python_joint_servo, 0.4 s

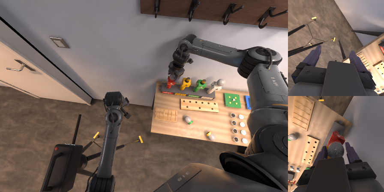R joints 58 58 -77 79 -72 -13 17, 471 -433 222, 0 0 -100, 100 -1 0, 60. L joints 15 -4 -39 90 12 -100 27, 462 -11 241, 12 0 -99, 0 -100 0, 94. Torso joints 709. Base. Camera 207 -30 966, 31 -19 -93, -53 -85 0
right.servo_j([1.012, 1.019, -1.352, 1.384, -1.256, -0.227, 0.304])
right.gripper.move(0.060)
left.servo_j([0.268, -0.072, -0.676, 1.578, 0.215, -1.741, 0.465])
left.gripper.move(0.094)
torso.move(0.709)
base.move(0.000, 0.000, 0.000)

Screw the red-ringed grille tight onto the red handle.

right.servo_j([1.000, 1.017, -1.333, 1.382, -1.263, -0.234, 0.407])
right.gripper.move(0.043)
